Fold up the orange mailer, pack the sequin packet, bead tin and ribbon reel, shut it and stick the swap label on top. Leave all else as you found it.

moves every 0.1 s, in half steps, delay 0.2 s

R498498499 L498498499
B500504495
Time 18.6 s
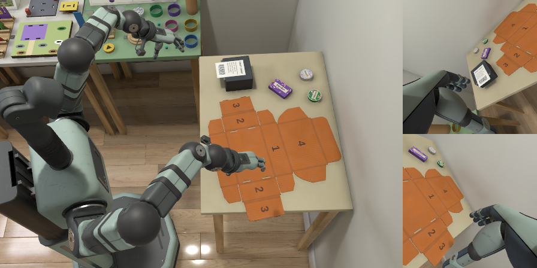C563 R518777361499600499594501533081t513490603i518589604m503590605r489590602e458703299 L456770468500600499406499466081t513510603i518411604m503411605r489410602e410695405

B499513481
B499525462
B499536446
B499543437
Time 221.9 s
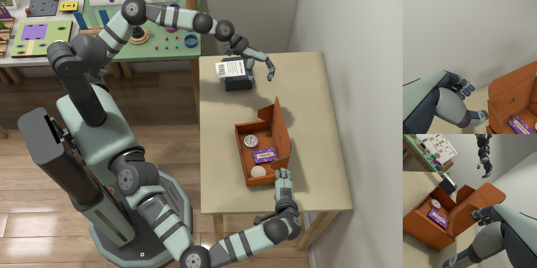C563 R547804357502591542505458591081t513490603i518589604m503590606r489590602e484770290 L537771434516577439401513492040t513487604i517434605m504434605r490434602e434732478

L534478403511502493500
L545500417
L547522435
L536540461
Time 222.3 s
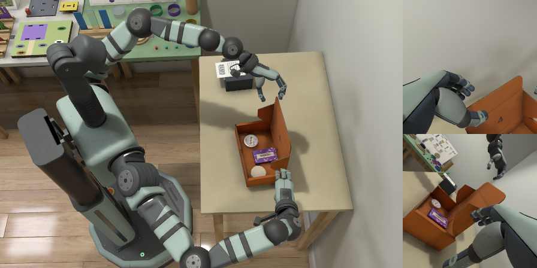C563 R547804357502591542505458591081t513490603i518589604m503590606r489590602e484770290 L544767414518581445402518495040t513487604i517434605m504434605r490434602e442731461

L515544483
L501538498
L496528502
L496516502
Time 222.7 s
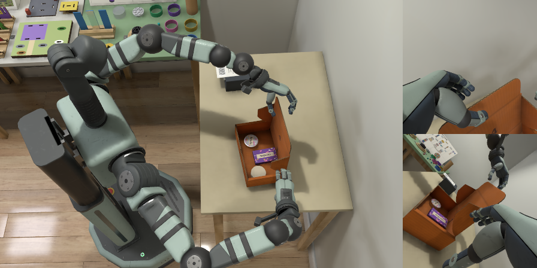C563 R547804357502591542505458591081t513490603i518589604m503590606r489590602e484770290 L550776409518581445402518495040t513487604i517434605m504434605r490434602e448737455

hold
hold
hold
hold
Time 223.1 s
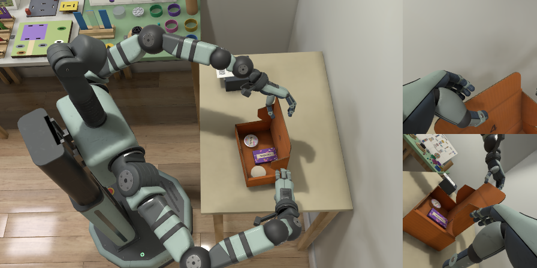C563 R547804357502591542505458591081t513490603i518589604m503590606r489590602e483770290 L550778409518581445402518494040t513487604i517434605m504434605r490434602e448738456

hold
L494496501
L492496502
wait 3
L497498501t500499500i500501500m500502500r500501500
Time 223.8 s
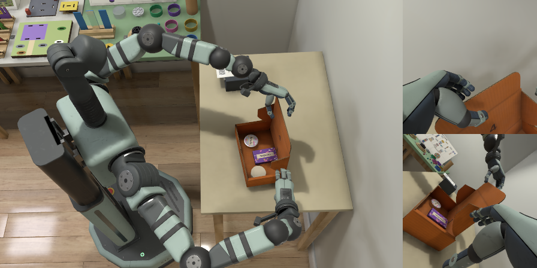C563 R547804357502591542505458591081t513490603i518589604m503590606r489590602e484770290 L550777409518581445402518494040t513487604i517434605m504435605r490434602e448737456

Lt500495500i500505500m500505500r500505500
Lm500505500
Li500504500m500505500r500505500
Lt500496500i500504500m500505500r500505500
Lt500496500i500504500m500505500r500505500
Lt500496500i500504500m500505500r500505500
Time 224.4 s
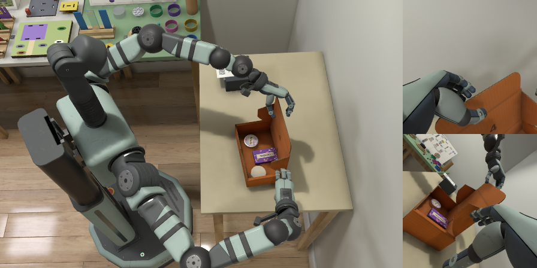C563 R547804357502591542505458591081t513490603i518589604m503590606r489590602e484770290 L550777409518581445402518494030t513482604i517440605m504441605r490440602e448737456

Lt500496500i500504500m500505500r500505500
Lt500496500i500504500m500505500r500505500
Lt500496500i500504500m500505500r500505500
Lt500496500i500504500m500505500r500505500
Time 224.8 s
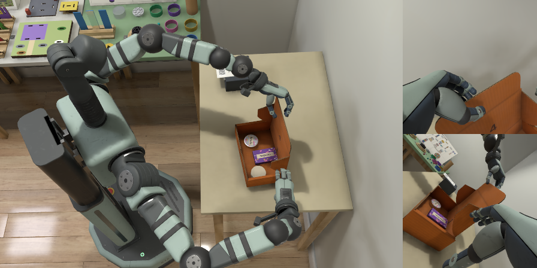C563 R547804357502591542505458591081t513490603i518589604m503590606r489590602e484770290 L550777409518581445402518494021t513478604i517444605m504446605r490445602e448737456

Lt500496500i500504500m500505500r500505500
Lt500496500i500504500m500505500r500505500
Lt500495500i500504500m500506500r500505500
Lt500495500i500504500m500506499r500505500
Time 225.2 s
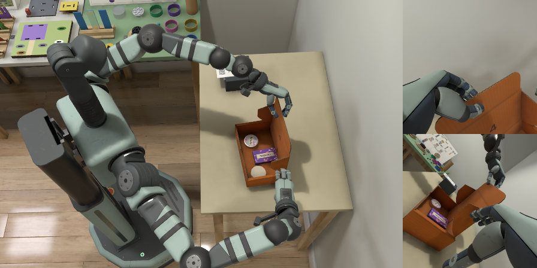C563 R547804357502591542505458591081t513490603i518589604m503590606r489590602e484770290 L550777409518581445402518494010t513473604i517449605m504453606r490452602e448737456

Lt500495500i500505500r500505500
Lt499495500i500505500
Lt499500500i500505500m500501500
Lt501488495i500505497m500504498r500503500
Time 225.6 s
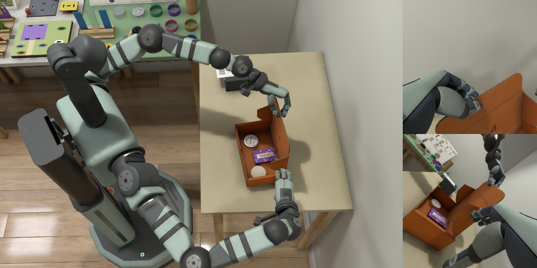C563 R547804357502591542505458591081t513490603i518589604m503590606r489590602e484770290 L550777409518581445402518494001t513469605i517454606m503457605r490457602e448737456

Lt503475488i499513494m501508496r500503500
Lt505465478i499518489m501511493
Lt505467480r501506497
Li499519490m500512493r502507496
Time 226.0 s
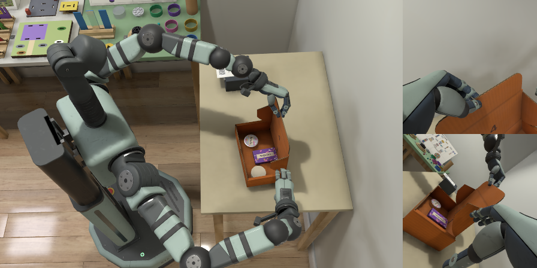C563 R547804357502591542505458591081t513490603i518589604m503590606r489590602e484770290 L550778409518581445402518494000t513467604i517456605m504457605r489459603e448738456

Lt504469481
Li499519490r501505497
Li499520489r500504498
hold
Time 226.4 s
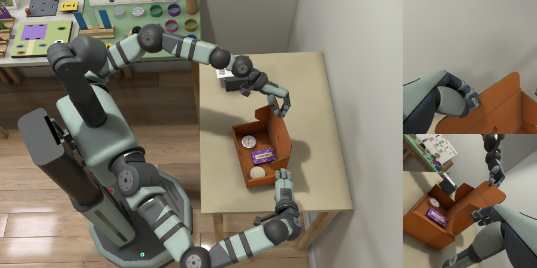C563 R547804357502591542505458591081t513490603i518589604m503590606r489590602e484770290 L550778409518581445402518495000t514466603i517455605m505458605r490461602e448737456

L490498501502500497500
L478500498503500488500
L464502494505500477500
L451504491506500471500e475482543
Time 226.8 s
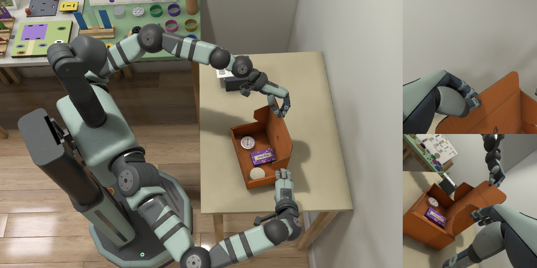C563 R547804357502591542505458591081t513490603i518589604m503590606r489590602e484770290 L549778409520581445402520495000t514466603i517455605m505458605r489461602e446736458

R519502514496500500500 L445508489508500468500e476486542
R555510532486500500500 L445510489508498465500
R581516548478500501500 L445514489508498465500
R587518557476500501500 L445520489508498465500
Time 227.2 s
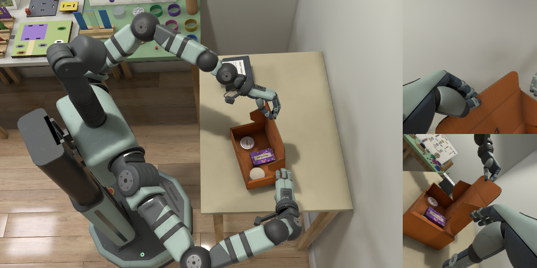C563 R550805358502592540505460591081t513490603i518589604m503590606r489590602e489765294 L540778406537578449409541496000t515465603i517455605m505458605r489462601e441732467

R565518566481494500500 L445524489509498463500
R536516582487486499500 L445528489508498465500
R507516591492480497500 L448532489506498464500t501470482
R485514599497476498500 L451534491506498464500
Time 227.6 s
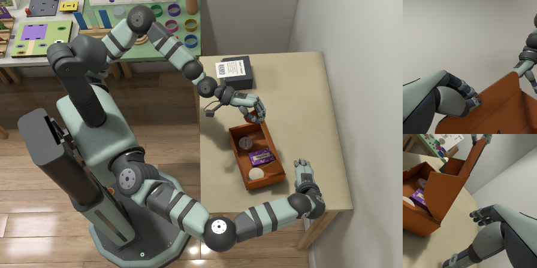C563 R565809371500597526502474596081t513490603i518589604m503590606r489590602e503757314 L530782404557568454423564498000t515465603i517455605m505458605r489462601e439732470

R471518595500476500500 L456534491505498465500e536542473
R468526589503476499500 L460534492506498468500e544554464
R467540571504480500500 L470528495503496476500e540552466
R469554546506486501500
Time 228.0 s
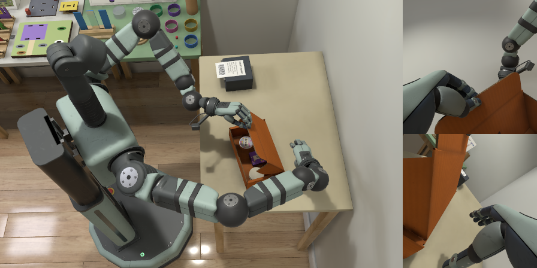C563 R562813390496597524486476596081t513490603i518589604m503590606r489590602e509758327 L521787402573553457441581500000t515465603i517455605m505458605r489462601e445739466

R472560523504492500500
R479550508
R486538503
R492528502
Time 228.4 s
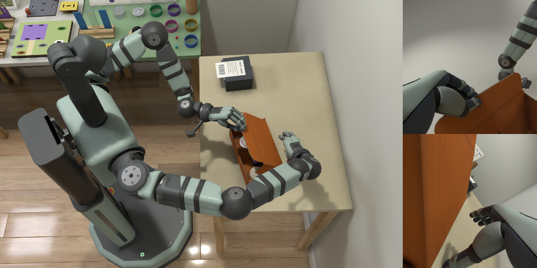C563 R556826399493596526477473593081t513490603i518589604m503590606r489590602e510764328 L518789402578548459447585499000t515465603i517455605m505458605r489461602e448743464

R494518501 L497504498501502491500e513526494
R496508500 L490512496502500478500e530568486
L487518494503500469500e528624515
L489518495503498464500t500470483m500512493r501505498e510664549
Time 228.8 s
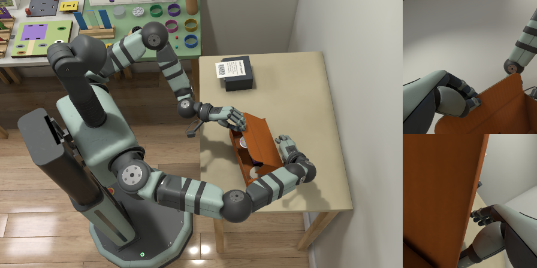C563 R555830399493596527477473593081t513490603i518589604m503590606r489590602e510766328 L518789402579545459451587500000t515465603i517455605m505458605r489461602e450748463

L492516502503498462500e491672553
L491522504501496461500i499522488e478654531
L496524502500496467500e477628507
L510524504494496475500e480598490
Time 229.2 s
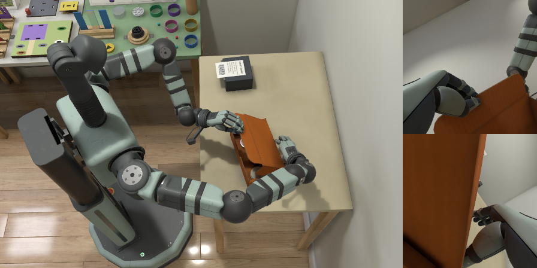C563 R555831399494596527477473593081t513490603i518589604m503590606r489590602e510766328 L516793401588525461473596502000t514464603i517454605m502458605r489462602e450780471

L524524508493498484500t500472484i499523487e484570488
L539516510e489544491
R493500503t503500500 L551512513500498500500t503472482i499522489m503511494r502505498e490530496
Ri503501500 L557512514e490528496
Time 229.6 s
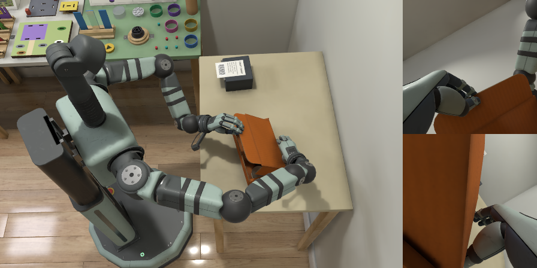C563 R556830399494596527478473594081t510490603i515588604m503590606r489590602e510766329 L517794402592509461489599497000t515462602i517452606m502457606r488460603e446794470

Rt506500501 L558518513502498501500e494530487
L558526513503498495500t500478486m504515492e497532475
Rt507500501i504502500 L548530511505498496500e501528472
Ri505502500 L529524506
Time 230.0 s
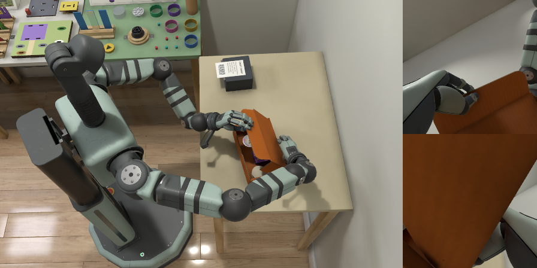C563 R556830399494596527478473594081t509489603i514588604m503590606r489590602e510766329 L526793404592506461492600497000t517457600i518449607m499451608r486453606e445798469

Rt505502500i505501500 Lt502473482
Rt504502500i505501500 Lt503471481i499521490
hold
Rt502501500 Lt504470480i499520490
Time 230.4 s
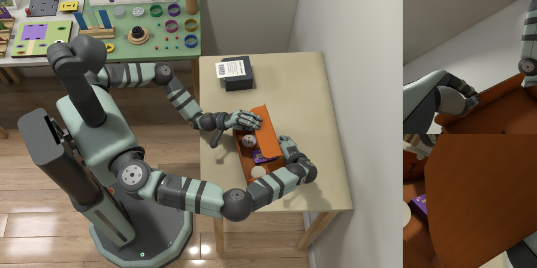C563 R556830399493596526477473593081t515490603i517589604m503590606r489590602e510766329 L531795405592504462495600499000t515462603i517453606m507451608r486450607e445799467

Ri504502499
Rt501501500
Rt500502500 L499510497499500506500t503479488i499513494m497512494r503509497
Ri503503499 L492510495497500512500t500495498i500503499m499503499r501503499
Rt500502501 L481512493497500517500t500501500i500499500m501500500r500499500
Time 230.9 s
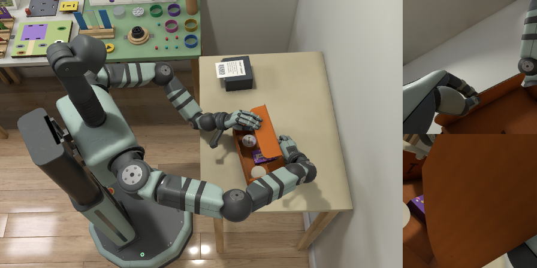C563 R556830399493596527478473594081t516492603i518588605m503590606r489590602e510766329 L530795405593505462494600499000t515463603i517453606m506451608r486450607e445799467

Rt499502501 L478516493498500515500m502500500
Rt498502500i503503499 L479518492497500512500t501500500i500499500
Rt498501500 L479520492497498512500t501500500m501500499r501501499
Rt498497500 L475524491498496515500t501502500i500497500m501498499r501498499
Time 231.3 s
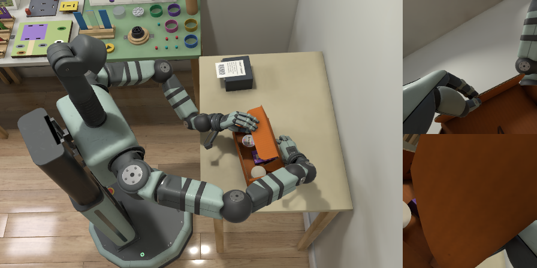C563 R556830399494596527478473594081t515494604i518589604m503590606r489590602e510766328 L526797404592513463484599496004t514466604i517450606m507448609r486444607e444799470

Rt498496500 L473528490498494515500t500508500i500494499m500493498r502499496
Rt499496499i502502499 L471530489499492513500t499514500i500491499m499492496r503496496e485532498
L471532489500492514500t498516500i500490499m497490496r503495495e479542496
L473534490500492514500t499514500i500489500m498492498r503496495e478542493
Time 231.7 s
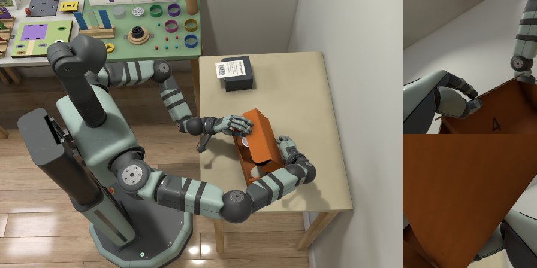C563 R556830399494596527478473594081t513491604i519589604m503590606r489590602e510766328 L521802403592521467476597494016t514472604i517446605m507442607r487438605e442802471

Rt500499500 L473536490500492514500t499509501m499493500r503495495e477542488
L473538490500492514500m498496500e476544485
Ri501502499 L475538491499492516500m498498500r501500498e478540486
L479534492499492516500t500501500m498501500r501499500e481534486
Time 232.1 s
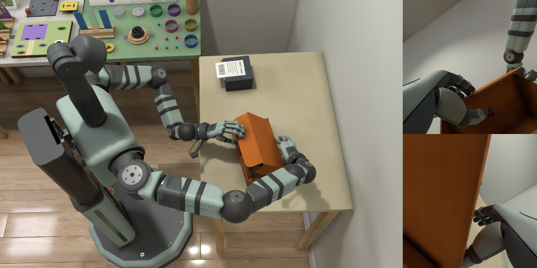C563 R556830399494596527478473594081t513489603i518589604m503590606r489590602e510766328 L515810401591531473466594492041t513486605i517435605m505430605r491430599e437811469

L488522497m498503500e487522490
Lm498505501r499503502
hold
Ri501501500 Lm498506500r498505502
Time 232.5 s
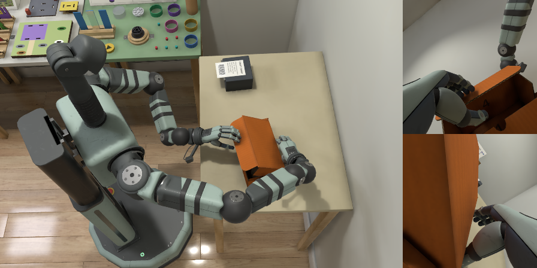C563 R556830399494596527478473594081t513489603i518590603m503590606r489590602e510766328 L512813400590536476461592491042t513487605i517435605m504430605r492430599e435815468

Ri501499500 Lm499506500r499504502
Ri501497501 Lr499503502
Ri501496501 Lr498502502
Ri501495502
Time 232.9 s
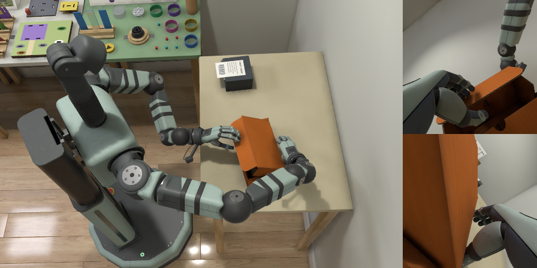C563 R556830399494596527478473594081t513489603i517588604m503590606r489590602e510766328 L512813400590536476461592491039t513487605i517435605m502435606r491434601e435815468

Ri502495502
Ri502494502 Lm501499500
R496498500496498500500 Lm501498500
R493490503474502496500i502495501e504474524
R492478505451504491500i502495501e506448546
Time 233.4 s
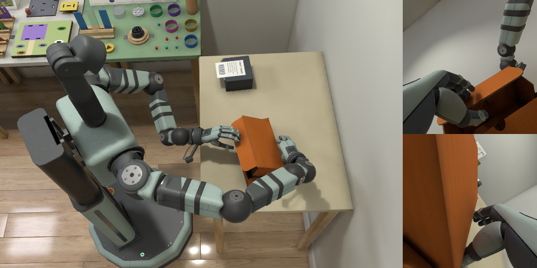C563 R556830399494596526477473594081t513489603i517584605m503590606r489590602e510766329 L512813400590536476461592491039t513487605i517435605m503436606r490434602e435815468

R489470510437504487500e505430567 Lm500499500
R488470511435506488500i502498501e500426587
R487472513438512490500i502500500
R485474512441520492500 L502502501499500502500
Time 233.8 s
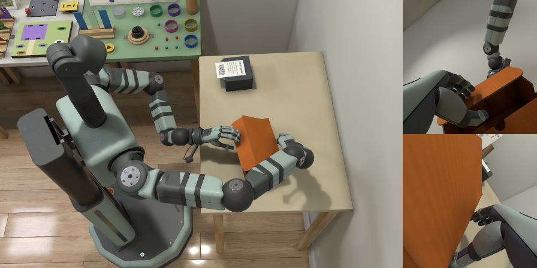C563 R555826399502599488481512597081t513489603i517578607m503590606r489590602e511753341 L512813400590536476461592491040t513487605i517435605m503434606r489434603e435815468

R481478512448532496500i502502499 L504508500500500504500r499502500
R478482512456544499500i502502500 L508514503497502508500
R476488509471556501500 L511518502498502511500
R475492506487558502500 L512518503498500511500
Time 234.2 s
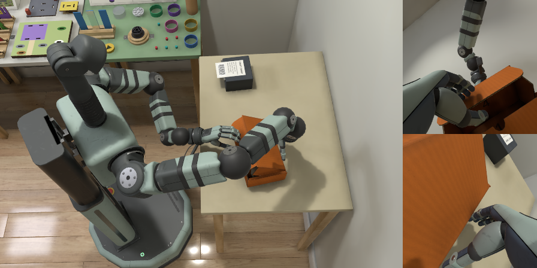C563 R553821400498588453503547588081t513489603i517579606m503590606r489590602e509745359 L513814400589538476459591490040t513487605i517435605m503434606r489434602e435815468

R478498501502544501500i504501500 L512516500499498513500
R483500497510524499500i504501500 L510512499499498513500
R488500500508510498500i505500500 L506508499499500509500
R490500501
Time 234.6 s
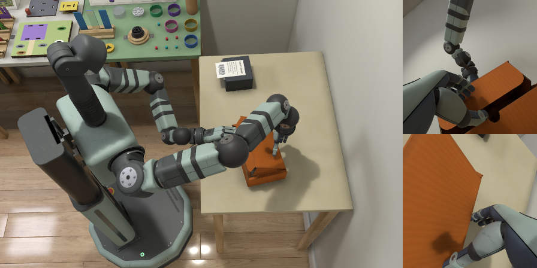C563 R550821401483587454531549581081t513489603i516583606m503590606r489590602e509745356 L514817400586545476451587489040t513487605i517435605m503434606r489435602e435815468

L502502504499500502500r500499500
Lr500498500
hold
Lr500497501
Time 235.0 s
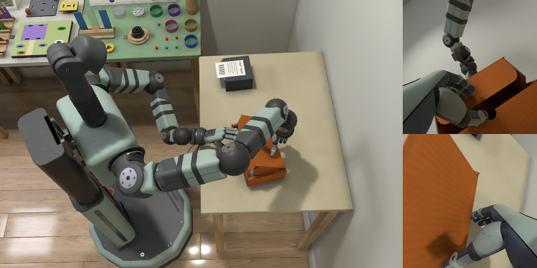C563 R549821401483588455533548581081t513489603i518584605m503590606r489590602e509745355 L515818401585547476450586488040t513487605i517435605m503434606r489436602e435815468

R493500500504500500500i503497500 L498504499499500506500
R490502496511504497500 L497508498497498520500
R489504495516506493500i503497501 L493512496496498528500
R489504495518508494500i503497501 L493514496495498527500
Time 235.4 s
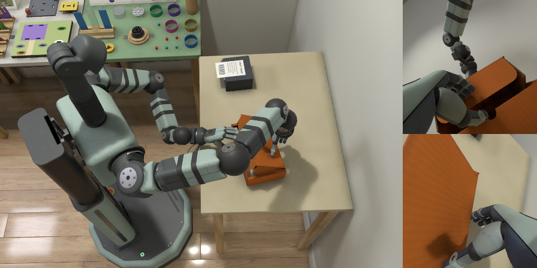C563 R549821401483589457533546582081t512489603i518583605m503590606r489590602e509745352 L514818401584549476447584487040t513487605i517435605m503434606r490434602e435814468

R489506495518506494500t501502501i502496502 L492514497495500523500r500497501
R490508494519502493500i502495501e502522444 L491516499496498521500
R490510494519500493500e500526443 L491514499499498521500r500496501
R491512492519500493500t502503501i502497500 L490510496499498521500m500499500r499496500
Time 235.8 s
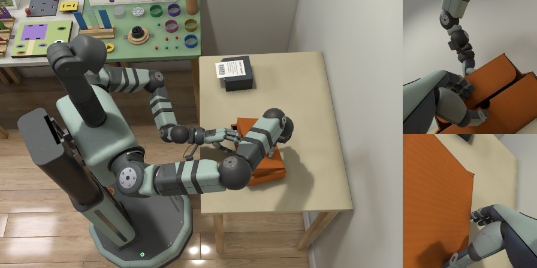C563 R548822400486594470540533585081t512488603i518582606m503590606r489590602e509748341 L512822400572565476431571484039t513487605i517435605m503435605r490436602e435814469

R493510493513500494500t502504502 L494504499500498514500r499496500
R493510493507498497500t501506502i502498501 L500500500500498507500m500497500r499495500
L502498501m500496500
Rt501507503i501497501
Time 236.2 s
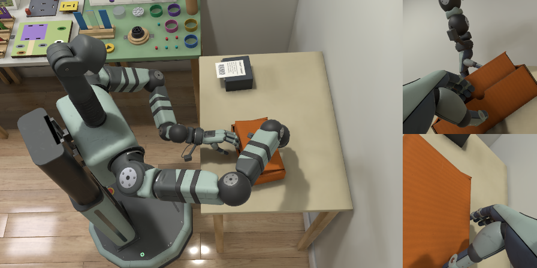C563 R548823400490597477542525587081t513486602i518581606m503590606r489590602e509750334 L510824399565572477424563483038t513487605i517435605m503437605r489436602e435813469

Ri501498500 Lm500495501r499494500
R493510496504498500500t501508503
R493512496508500498500i502499500 L500496500m500495501e494506499
R492514495512500496500t501509503 L496492500500500500500r500495500
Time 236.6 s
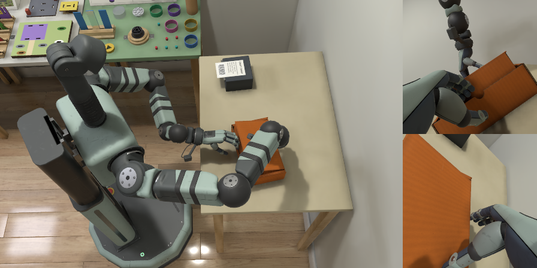C563 R548823400490597478541524588081t513487602i517581606m503590606r489590602e509750334 L510824399565573477424562483039t513487605i517435605m503436605r489434602e436813469

R492514495510500495500 L487474499500498507500m500495500
Rt500510503 L481456500505496515500
L487448502509498520500m500501500r500498500
L499454502515502521500m500503500r500503500
